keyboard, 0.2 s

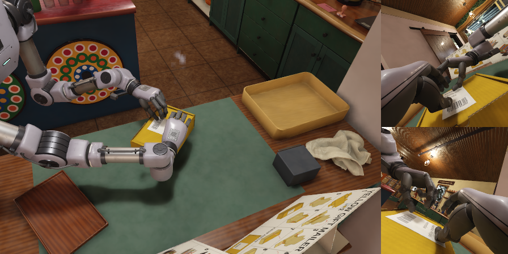R -20 780 764, 13 57 81, 22 -81 54, 43, tips 17 21 122, 23 79 125, 5 79 126, -14 79 121, -35 80 110. L -81 776 799, 51 75 -42, -66 65 37, 22, tips 15 -29 125, 22 -65 125, 5 -65 125, -11 -40 66, -27 -38 59. Base. Camera 888, 4 72 69, 100 -5 0

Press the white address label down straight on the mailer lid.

R> z19 L> d3 f10
